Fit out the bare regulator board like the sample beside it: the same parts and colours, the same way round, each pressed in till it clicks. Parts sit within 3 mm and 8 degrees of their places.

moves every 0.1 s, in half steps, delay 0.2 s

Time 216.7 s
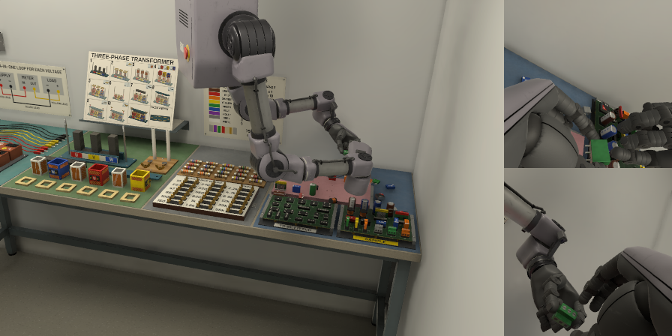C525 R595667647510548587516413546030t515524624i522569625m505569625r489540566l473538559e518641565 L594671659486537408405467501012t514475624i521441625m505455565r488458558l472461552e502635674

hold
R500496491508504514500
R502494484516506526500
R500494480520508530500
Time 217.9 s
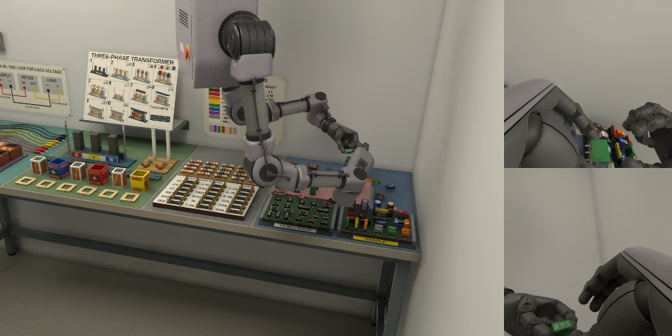C525 R594663640503523597560422516030t515524624i522569625m505569625r489540566l473538559e513642559 L595667655501541409400495497012t514475624i522441625m505455566r488458558l472460553e495638670

R499494483520508530500 L500482480503496462500
R500492485520508530500 L500484480503496462500
R500492485520508530500 L501484482502494464500t501492498i499507498m500500499
R499492483518508531500 L501484482502494464500t501490498i499509497m500500498r500500499l500500499
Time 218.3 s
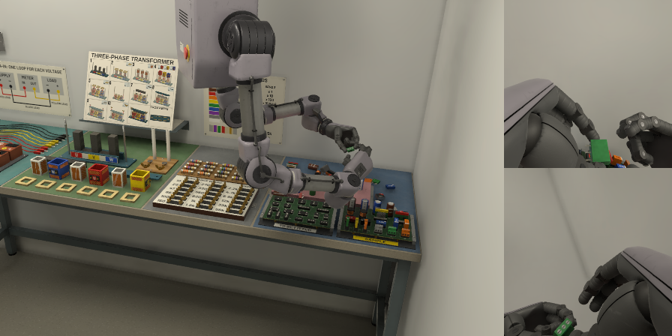C525 R594661636505509599577436501030t515524624i522569625m505569625r489540566l473538559e509642557 L595663651516541410403523494012t514475624i522441625m505455566r488458558l472460553e489639667

R499494483518506531500 L499484483502496464500t501489498i499510497
R498492486520508530500 L499484483503496463500t502488498i499512496m500500498
R498492486520508530500 L502484484503494463500t502490498i499510497r500499499l500499499
R497494484520508530500 L501486482502494464500t503489497i499511496
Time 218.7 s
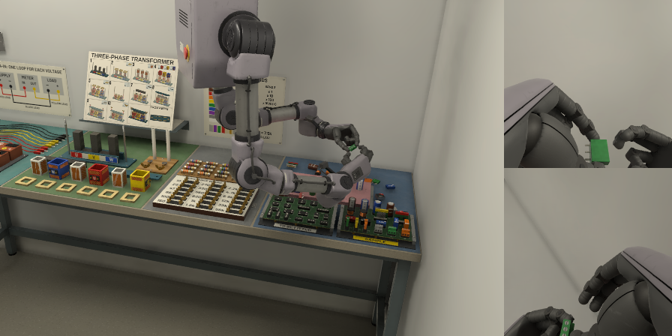C525 R594659632510496599589457489030t515524624i522569625m505569625r489540566l473538559e503642555 L596659647530536411413549491011t513474624i521441626m505455564r488458557l472460552e486640665

R499492483520508530500 L500486480503494462500t502490497i499510496
R500492485518508529500 L501484482503496463500t503489498i499511496
R498492486518506531500 L502484484503496463500t502490498i499510497
R498492486520508530500 L503486481503496463500t502491498i499508497
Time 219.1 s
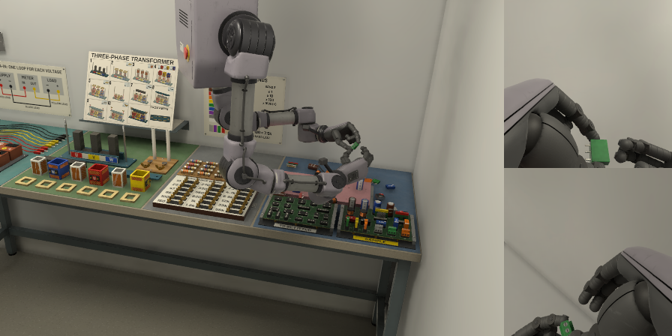C525 R594657629517485597595477480030t515524624i522569625m505569625r489540566l473538559e497642554 L596656644541529414428568488011t514474624i521441626m505455563r488457556l472460551e485640664

R498492486519508529500 L503486481503494463500t502492499i499507498
R499494492511504519500 L503484481503494462500t502494499i500506498
L501486482503496462500m500500501r500501501l500501501
L503486481503496463500t502492498i500508497
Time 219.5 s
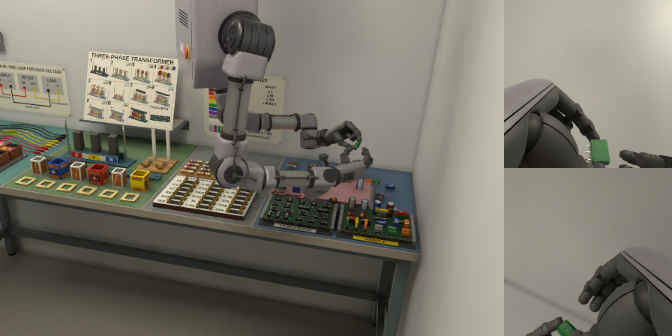C525 R594655626527476593596504473030t515524624i522569625m505569625r489540566l473538559e490641554 L597652640552517416452587488012t514475624i521441626m505455563r488457556l472460551e487640665

L503486483504496465500t501494499i499506498m500500502
L502492490502498479500r500500501l500500501
L501498497500500491500
Lm500500501
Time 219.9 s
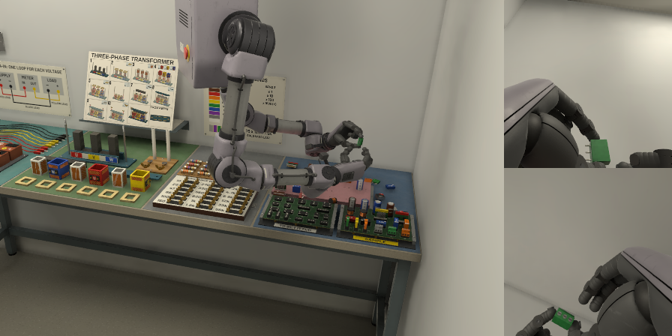C525 R594655626528476593596506473030t515524624i522569625m505569625r489540566l473538559e488641555 L598648636557504418477597488012t514475624i521441626m505455564r488458557l472460552e494638666

L500500500
R503498501
R509486516499500498500
R517472532499502498500
R517472534
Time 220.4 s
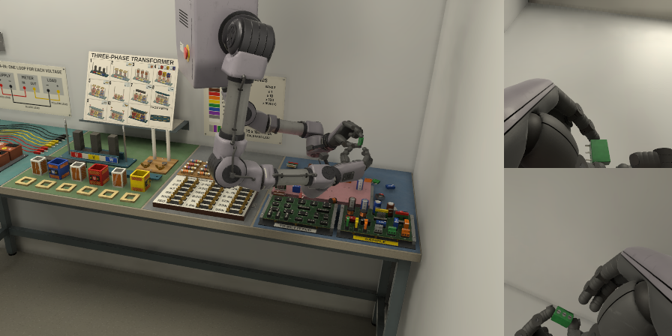C525 R594655626528476593596506473030t515524624i522569625m505569625r489540566l473538559e489641555 L598648636557503418479597488012t514475624i521441626m505455566r488458558l472460553e496637667

R511486526
R506494513
hold
hold
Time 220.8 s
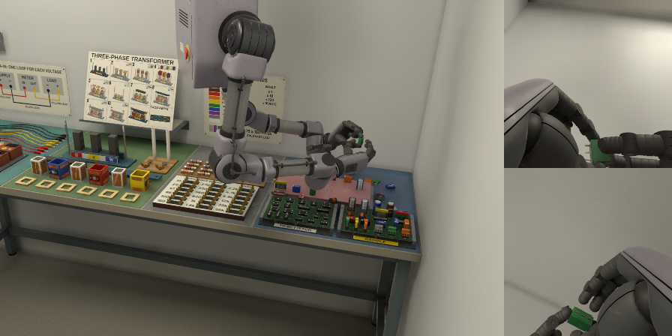C525 R598650632528476593596505472030t515524624i522569625m505569625r489540566l473538559e489641563 L598648636557503418478597488012t514475624i521441626m505455566r488458558l472460553e496637667

Ri500498500m500499500
Rt500504500i500495500m500496500
hold
Ri500495500m500496501
Rt500503501i500495500m500496501
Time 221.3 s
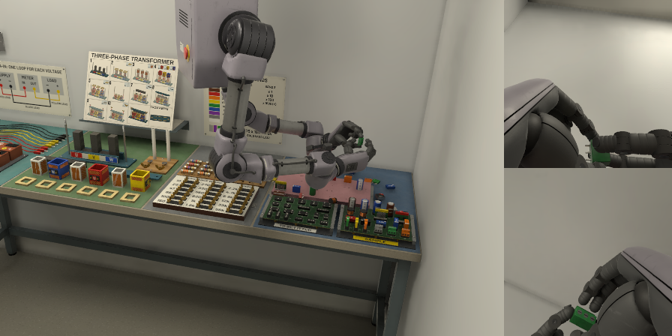C525 R598650632528476593596505472027t515525624i522567625m505568625r489540566l473538559e489641564 L598648636557503418478597488012t514475624i521441626m505455566r488458558l472460553e496637667

Ri500495500m500495500
Rt500504501i499495500m500494500
Rt500506500i500499500m500494500
Rt500507500m500499500
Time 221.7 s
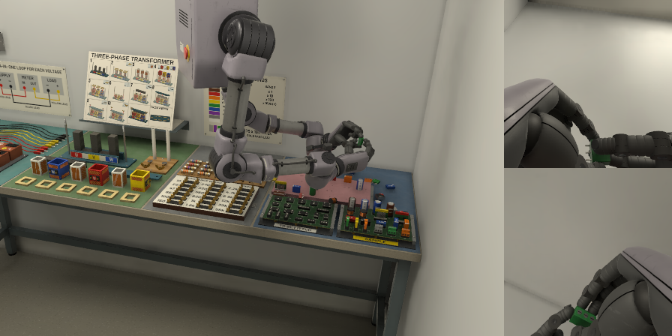C525 R598650632528476593596505472018t515529625i522561626m505563626r489540566l473538559e489641564 L598648636557503418478597488012t514475624i521441626m505455566r488458558l472460553e496637667

Rt501509497i499494498m500495497r500500499
Rt503524490i499485495m500487493r500500497l500500498
Rt505538480i498477490m500479489
Rt506542477i498476489m500478488r500500497l500500497
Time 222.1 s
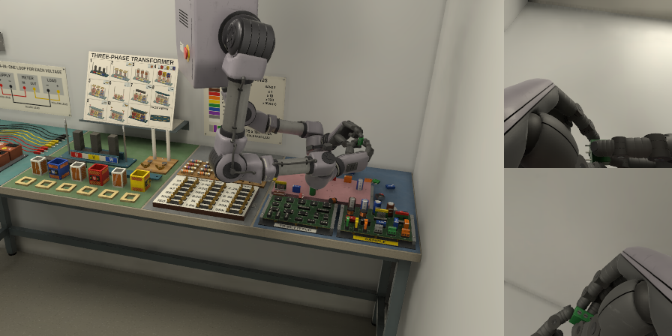C525 R598650632528476593596505472013t515533625i522561626m505561626r489540566l473538559e489641564 L598648636557503418478597488012t514475624i521441626m505455566r488458558l472460553e496637667

Ri498476489r500500497
Rr500500497l500500498
Rr500500497l500500498
Rr500500497l500500498
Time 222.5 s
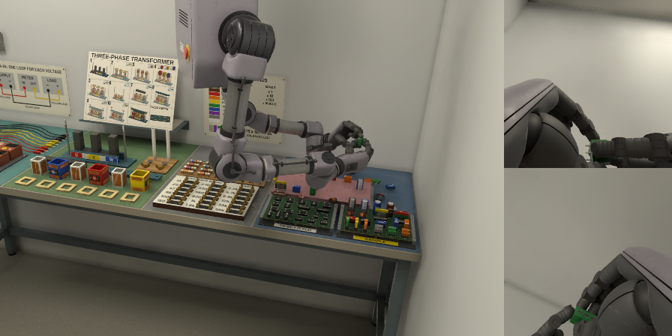C525 R598650632528476593596505472009t514535624i521559625m505559625r489540562l473538556e489641564 L598648636557503418478597488012t514475624i521441626m505455566r488458558l472460553e496637667

Lt501495499i500504499
Rr500501497l500501498 Lt500498500i500501500
Lt500501500i500499500
hold
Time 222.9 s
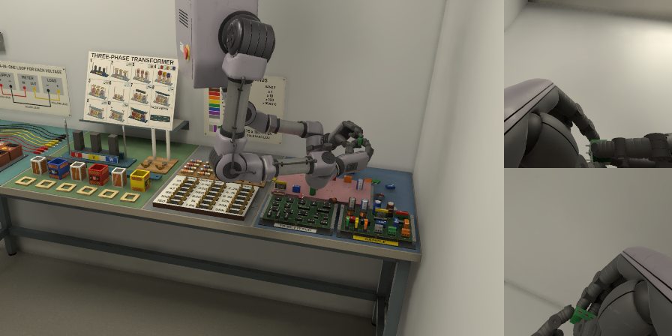C525 R598650632528476593596505472009t514535624i521559625m505559625r489540559l473538554e489641564 L598648636557503418478597488012t514475624i521441626m505455566r488458558l472460553e496637667

Rr500501499l500501499 Lt500501500i500499500
Lt500501500i500499500
Lt500503500i500497500
Rr500501499l500501499 Lt501506500i501492500m500501503r500501502l500501502
Lt501505500i501490500m500501505r500501505l500501504
Lt501502500m500500506r500501505l500501504
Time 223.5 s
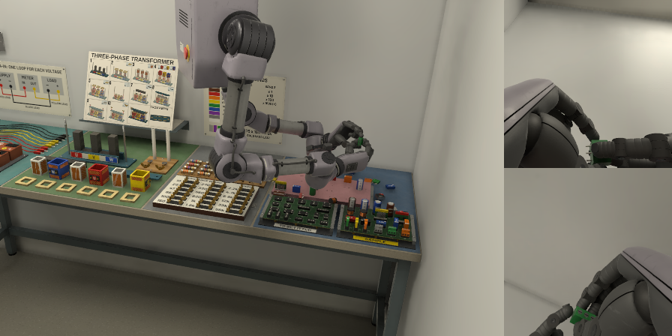C525 R598650632528476593596505472009t514535624i521559625m505559625r488542556l472539552e489641564 L598648636557503418478597488016t514478625i522439626m505455566r488458558l472460553e496637667

Lt500498500m500500505r500501505l500501504
Lt500497500
L496500502t500497500m500500502r500501502l500501502
L489500516501500502500
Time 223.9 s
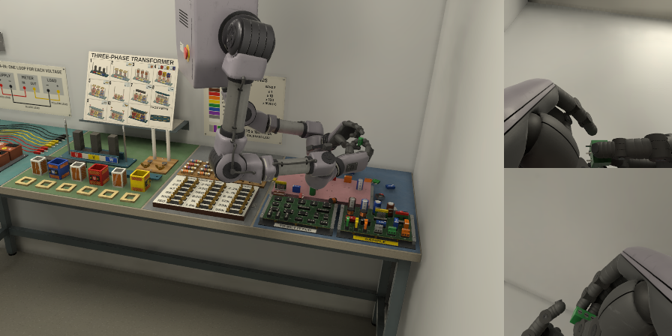C525 R598650632528476593596505472009t514535624i521559625m505559625r488543555l472540551e489641564 L598648636557503418478597488024t515482625i523429626m505456572r489459563l473462557e496637667

L484504533503500503500r500500501
L493512558510498508500t500499500
L505518570516498512500
L506512548513498510500
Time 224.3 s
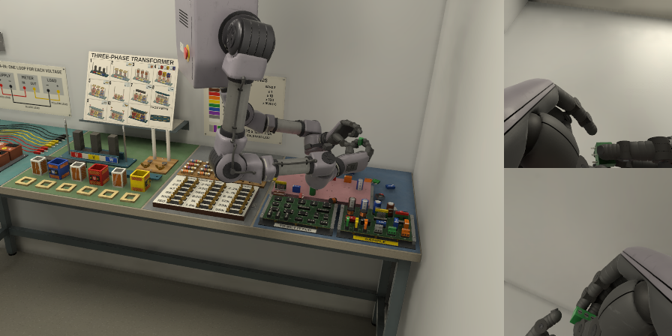C525 R598650632528476593596505472009t514535624i521559625m505559625r488543555l472540551e489641564 L596649639557505418477597490022t515479625i523429626m505456574r489460565l473463559e493638668

L503504516
hold
Rt508541477
R500500500497500499500 L499500503501500502500
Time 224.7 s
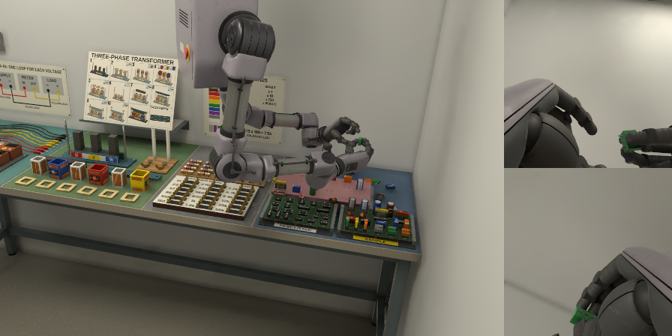C525 R598650633528476593596505472009t514535624i521559625m505559625r488543555l472540551e489641564 L597651649558515420471596497021t515478625i523429626m505456574r489460566l473463559e492638675

R495504489487494495500 L488504512508498507500
R492508477475486489500 L474508520514496516500
R491510471468484488500 L465510524517494519500
R491508471468484488500 L467508524517494519500
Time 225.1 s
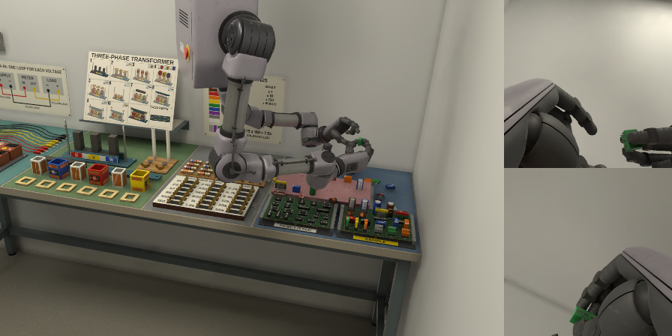C525 R597650632526480594596502474009t515535624i522559626m505559625r488543555l472540551e488641563 L596652650558518420469595499021t515478625i523429626m505456574r489460566l473463559e489639675

R493508475469486490500 L468508525517494519500
R493508475469486490500 L469508523516494517500
R492508473468484488500 L468508525517492519500
R490508474468484488500 L469508525517492519500
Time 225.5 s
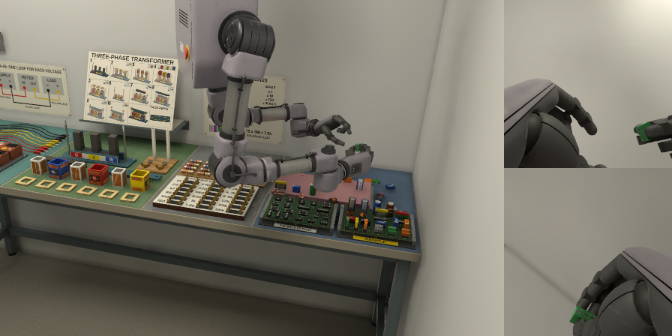C525 R595653626514500599598489486009t515535624i522559626m505559625r488543555l472540551e489641555 L589654656557536426456589510021t515478625i523429626m505456574r489460566l473463559e477641675

R491508475468484488500 L470508522514494518500
R492508477468484488500 L469508523517494519500
R493508475468484488500 L469508523517494519500
R491508475469486490500 L470508522517494519500
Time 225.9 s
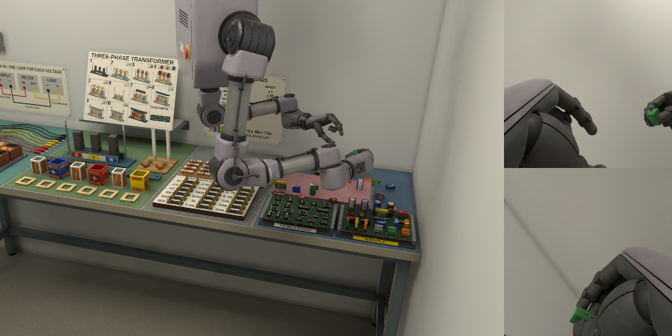C525 R593655621504521598598480500009t515535624i522559626m505559625r488543555l472540551e490640548 L583657661555551434445582517021t515478625i523429626m505456574r489460566l473463559e467642676

R491508475468484488500 L469508525517494519500
R489508476468484488500 L469508525517494519500
R491508475468484488500 L469510525517494519500
R489508476468484488500 L469510525517494519500
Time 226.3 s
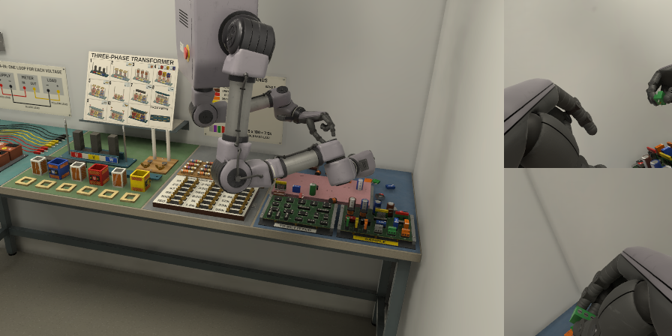C525 R590658614495546589595474519009t515535624i522559626m505559625r488543555l472540551e492639542 L575659667549568445432569525021t515478625i523429626m505456574r489460566l473463559e460642675

R490510478468484488500t507540477i498475488 L469510525517494519500
R490510478468484488500 L470510522517494519500
R490510478468484488500 L470510522517494519500
R489508476466484489500 L470510522518494520500
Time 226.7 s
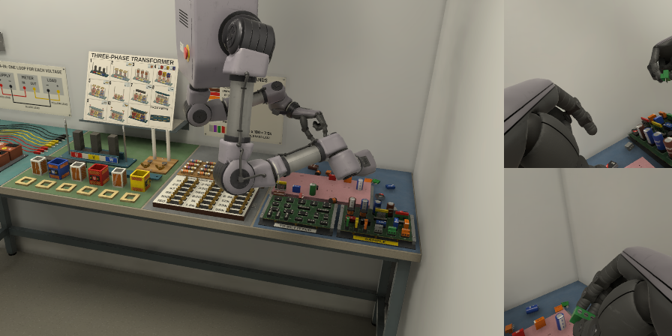C525 R588661609490566574589472537009t515535624i522559626m505559625r488543555l472540551e494639538 L568662673541580456422556529021t515478625i523429626m505456574r489460566l473463559e455641675

R490508478468484488500 L471510524518494520500
R491510480468484488500 L471510524517494519500
R488510479468484488500 L469510525517494519500
R488510479469484490500 L469510525517494519500
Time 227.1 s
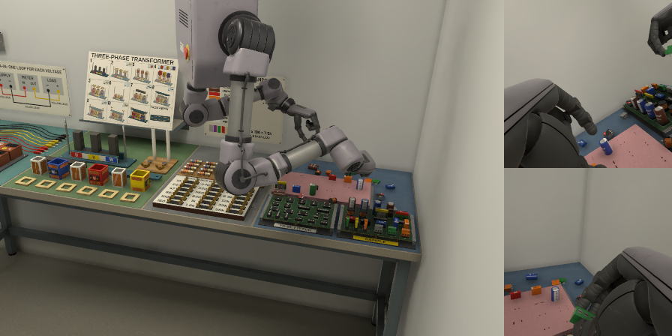C525 R586664603489583555581476553009t515535624i522559626m505559625r488543555l472540551e495639538 L561664679530590469414540532021t515478625i523429626m505456574r489460566l473463559e453641673

R488512479469484490500 L470510522517494519500
R488512479466484489500 L470512522518494520500
R487512480466484489500 L471512524518494520500
R488512479468484488500 L471510524517494519500
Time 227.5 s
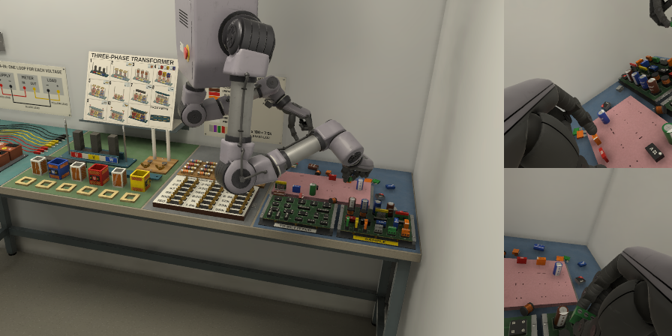C525 R583667598491594533572483567009t515535624i522559626m505559625r488543555l472540551e495640542 L554667684519597482408524532021t515478625i523429626m505456574r489460566l473463559e451641671

R488512479468484488500 L471510524517496519500
R487512480469484490500 L472512521515496519500
R492506488480490494500 L484506514510496513500
hold
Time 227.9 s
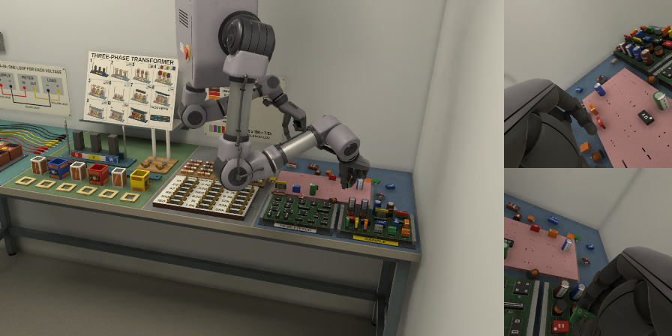C525 R581669593496599512564493577009t515535624i522559626m505559625r488543555l472540551e492641551 L548669689507600494405509530021t515478625i523429626m505456574r489460566l473463559e452641668

hold
hold
hold
hold
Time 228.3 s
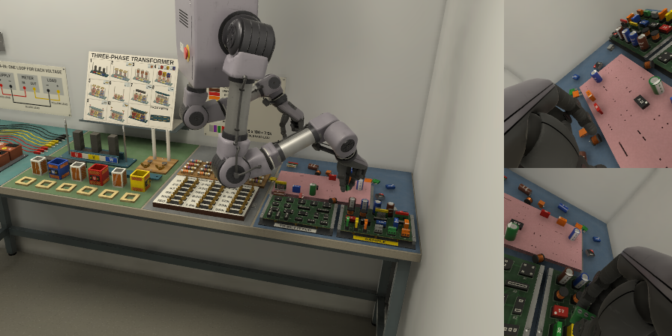C525 R580670590500600500559500581009t515535624i522559626m505559625r488543555l472540551e491641555 L545670692500600500404500528021t515478625i523429626m505456574r489460566l473463559e453641666

B497501503
B488505510
B475510521
R492504501 L492502501 B463515531
B452519540
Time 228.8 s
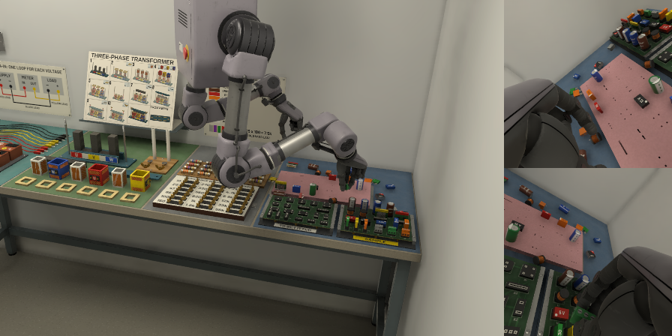C525 R579670591500600500558500581009t515535624i522559626m505559625r488543555l472540551e490641556 L543670693500600500404500527021t515478625i523429626m505456574r489460566l473463559e451641666

B447522545
B443523548
B444522547
B447521544
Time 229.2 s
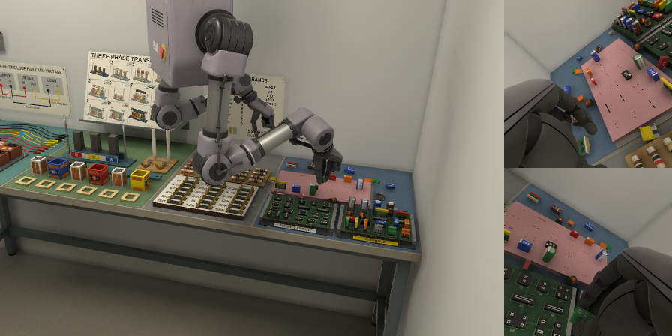C525 R560670604500600500549500587009t515535624i522559626m505559625r488543555l472540551e475641559 L512670701500600500401500516021t515478625i523429626m505456574r489460566l473463559e424641664

B454518539
B464515531
B477510520
B489505510
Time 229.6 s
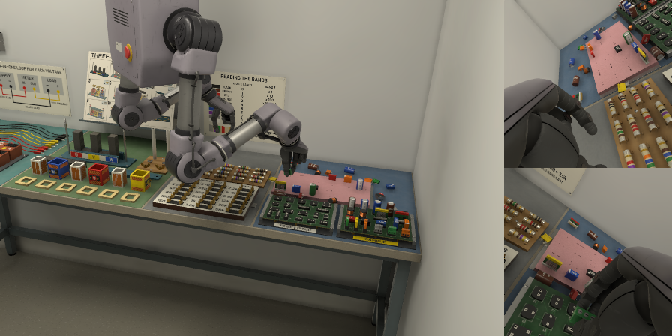C525 R534671616500600499537501593009t515535624i522559626m505559625r488543555l472540551e458641560 L475670706500600500400500503021t515478625i523429626m505456574r489460566l473463559e393641657

hold
hold
hold
hold
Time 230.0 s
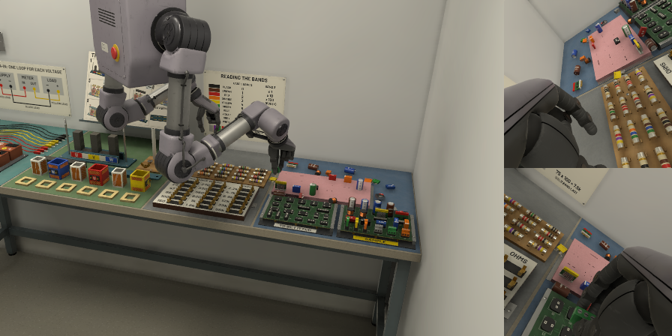C525 R527670619500600500533500594009t515535624i522559626m505559625r488543555l472540551e453641560 L464670706500600500400500499021t515478625i523429626m505456574r489460566l473463559e384641655

hold
hold
R503510497497512508500
R508518494494526516500
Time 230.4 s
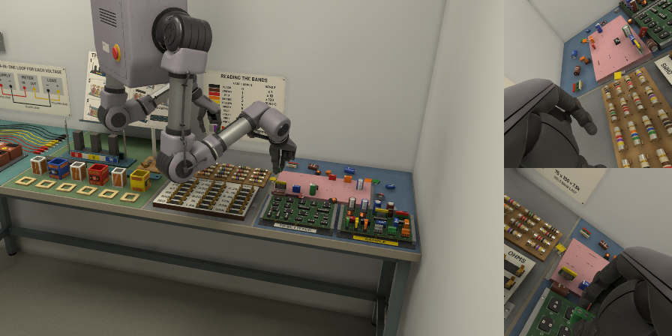C525 R528670619500600500533500594009t515535624i522559626m505559625r488543555l472540551e453641560 L465670706500600500400500499021t515478625i523429626m505456574r489460566l473463559e385641655

R510522493491532519500
R510520493491532519500
R508520494491532519500
R510520493492532517500
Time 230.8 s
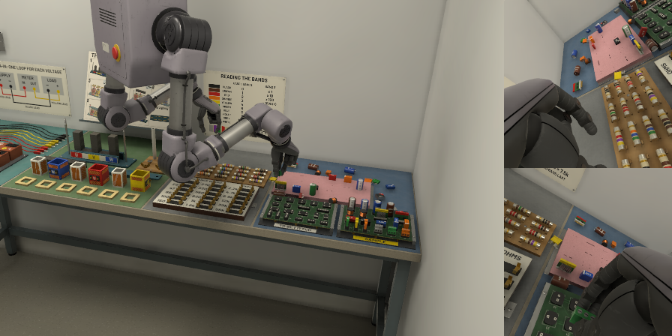C525 R529674618490599497547508588009t515535624i522559626m505559625r488543555l472540551e455642561 L465670706500600500400500499021t515478625i523429626m505456574r489460566l473463559e385641655

R510518493492532517500
R510518493492532517500
R510516493491532515500
R508516494490534513500t507540478i498474487
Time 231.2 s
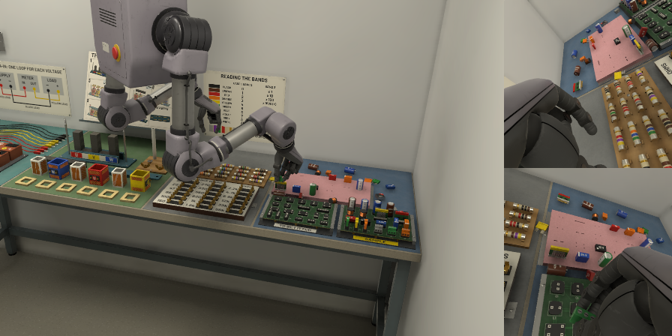C525 R530678616475597495564520574009t515535624i522559626m505559625r488543555l472540551e457642564 L465670706500600500400500499021t515478625i523429626m505456574r489460566l473463559e385641655

R509516496490534513500
R511516495490534513500
R511514495492534510500
R508514494492534510500
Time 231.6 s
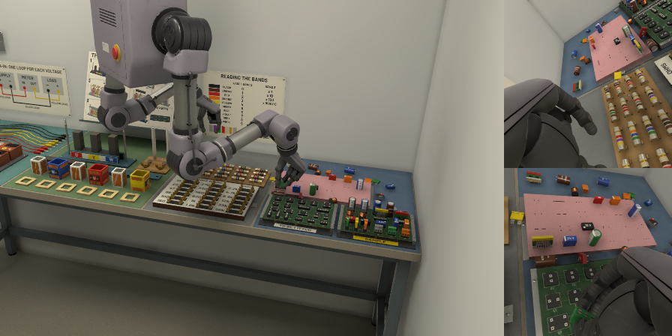C525 R532681615464593497578532554009t515535624i521559625m505559625r488543555l472540551e460642567 L465670706500600500400500499021t515478625i523429626m505456574r489460566l473463559e385641655

R509514496492534510500
R511512495491534509500
R513512494490536507500
R513514494490536507500
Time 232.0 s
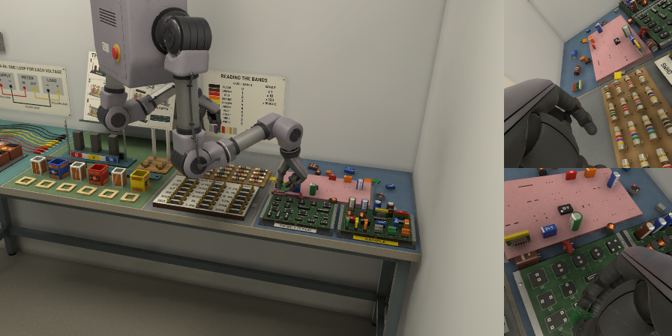C525 R533684614456590502586542531009t515535624i521559625m505559625r488543555l472540551e462642569 L465670706500600500400500499021t515478625i523429626m505456574r489460566l473463559e385641655

R511512495490534507500
R511512495490534507500
R513510494489534505500
R512510492488536503500
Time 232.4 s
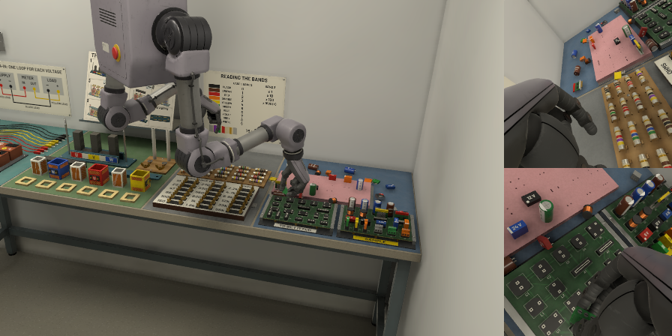C525 R536687613452587508588548504009t515535624i521559625m505559625r488543555l472540551e465642572 L465670706500600500400500499021t515478625i523429626m505456574r489460566l473463559e385641655

R512510492490536502500
R511508495490532502500
R509504496494520501500
R504502498497508499500
